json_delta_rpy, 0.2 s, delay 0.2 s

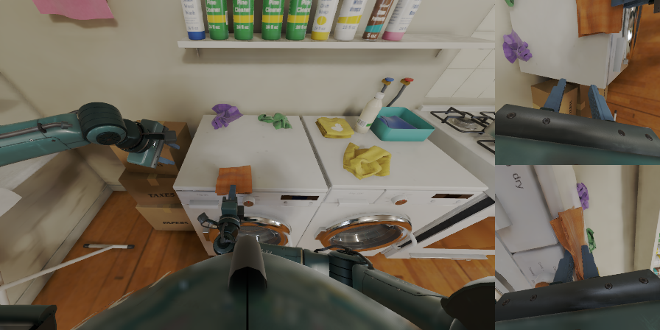R 482 54 854, 100 -3 -8, 8 -1 100, 16. L 493 231 1024, 54 -17 -82, -79 24 -57, 40. Base. Head 0 45. Camera 111 0 1358, 71 0 -71, 0 -100 0

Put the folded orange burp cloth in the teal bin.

{"right": {"position": {"x": -0.1, "y": 0.0, "z": -0.8}, "grip": 0.00}}
